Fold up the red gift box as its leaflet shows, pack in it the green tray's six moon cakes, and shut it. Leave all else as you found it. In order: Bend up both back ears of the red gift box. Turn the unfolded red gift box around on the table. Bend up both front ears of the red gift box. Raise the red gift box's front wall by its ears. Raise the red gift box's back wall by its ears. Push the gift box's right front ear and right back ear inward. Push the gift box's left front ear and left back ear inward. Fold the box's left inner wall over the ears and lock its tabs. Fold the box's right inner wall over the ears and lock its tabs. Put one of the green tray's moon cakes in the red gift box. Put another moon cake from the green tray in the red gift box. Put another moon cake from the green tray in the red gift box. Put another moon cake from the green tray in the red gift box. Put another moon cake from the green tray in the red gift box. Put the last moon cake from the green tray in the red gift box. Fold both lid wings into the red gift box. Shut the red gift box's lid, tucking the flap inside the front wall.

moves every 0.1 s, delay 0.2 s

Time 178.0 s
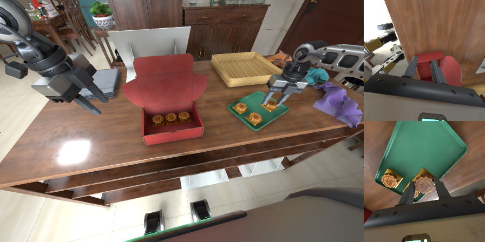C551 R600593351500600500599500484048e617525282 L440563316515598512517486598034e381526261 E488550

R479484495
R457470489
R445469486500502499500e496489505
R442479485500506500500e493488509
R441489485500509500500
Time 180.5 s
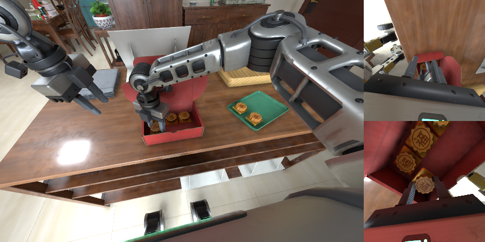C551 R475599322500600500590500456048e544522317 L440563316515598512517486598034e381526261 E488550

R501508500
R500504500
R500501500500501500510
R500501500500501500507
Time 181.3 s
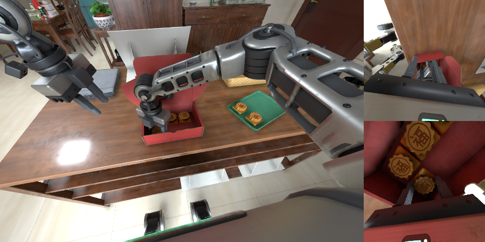C551 R475605322500600500589500455055e543526317 L440563316515598512517486598034e381526261 E488550

R509452505500500500503
R521448509
R535457512
R549475513
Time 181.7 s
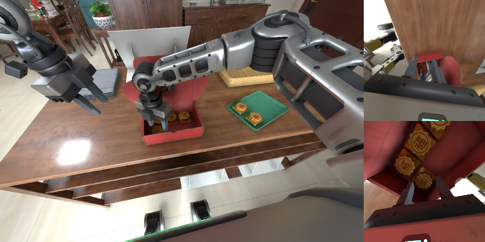C551 R477594323500600500589501455056e547520317 L440563316515598512517486598034e381526261 E488550

R557490512
R561498511e554497489
R561499511e552499485
R561499512e551501481
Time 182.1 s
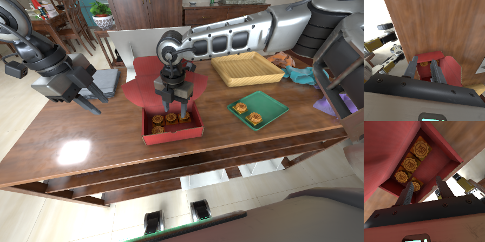C551 R497582328499600500589501455058e567513315 L440563316516598512517486598034e381526261 E488550

R561500512
R560500513500499499500
R559501515500498499503
R557503522500494499500
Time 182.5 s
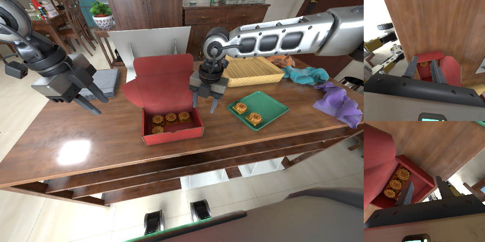C551 R524581333499600500589501455058e590514307 L440563316516598512517486598034e381526261 E488550

R555505528500490499503
R552506532500488500500e514506488
R551507534500487500503e508504493
R549507533500487499500e504505497
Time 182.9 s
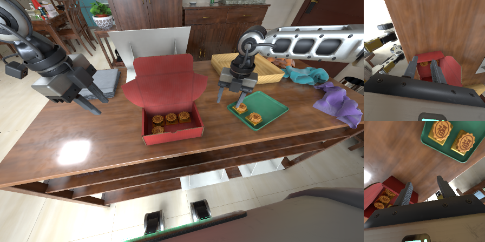C551 R549583342500600500593500463063e604518297 L440563316516598512517486598034e381526261 E488550

R545506530500489499500e501503499
R529504520501493500500e500502500
R511501509501497500500
R502500502
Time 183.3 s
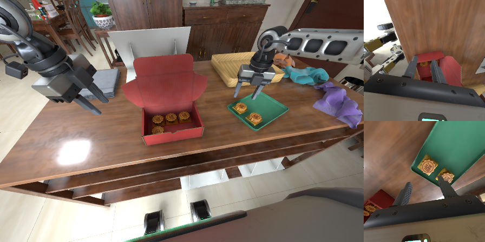C551 R571586356500600499598500481066e607520295 L440563316515598512517486598034e381526261 E488550

hold
hold
R499516501
R499532501500499499497
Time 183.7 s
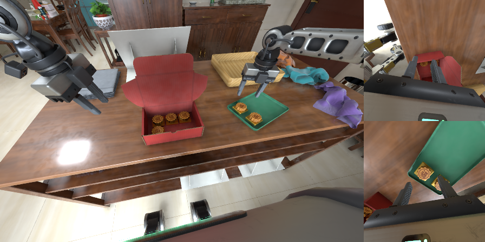C551 R574586359500600500599500484066e607520295 L440563316515598512517486598034e381526261 E488550

R500539501
R500536501
R500526500
R500514500
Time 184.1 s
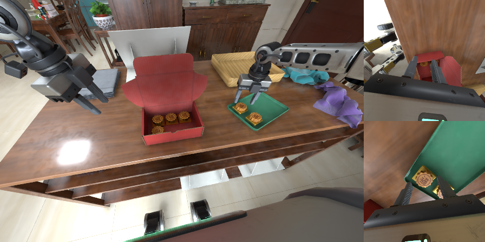C551 R573599359501600500599499484063e605524297 L440563316515598512517486598034e381526261 E488550

R500505500
R500501500
hold
R500500500500500500494
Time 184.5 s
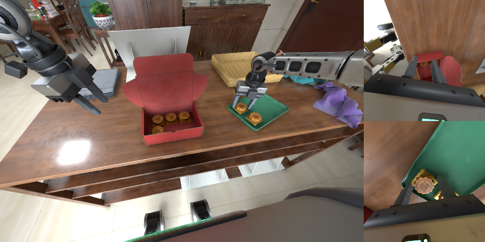C551 R573604359501600500599500484063e604527298 L440563316515598512517486598034e381526261 E488550

hold
hold
R500500500500500500494
hold
R500500500500500500494
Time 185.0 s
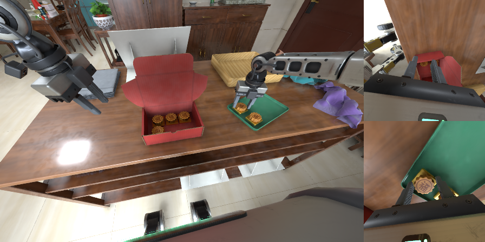C551 R574604359501600500599499484057e604527298 L440563316515598512517486598034e381526261 E488550

hold
R499500500500500500494
hold
hold
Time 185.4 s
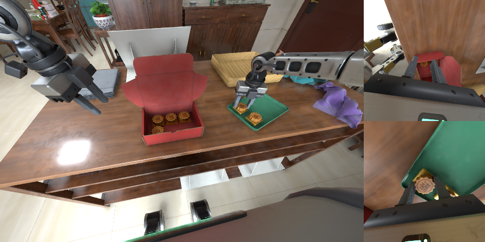C551 R574604359501600500599499484048e604527298 L440563316515598512517486598034e381526261 E488550

hold
hold
R500494500
R499483499
R498475499
